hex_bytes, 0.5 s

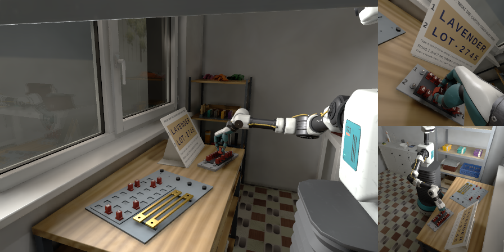R 184 447 1251, 0 100 -1, -81 1 59, 5, tips 16 32 124, 16 59 126, 6 44 70, -10 41 62, -21 40 56. Base. Camera 544, 0 25 97, 100 -2 0

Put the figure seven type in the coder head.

7BF7FC8A8800800800FFF7ED801800800800800800800800800800800800800800800800800
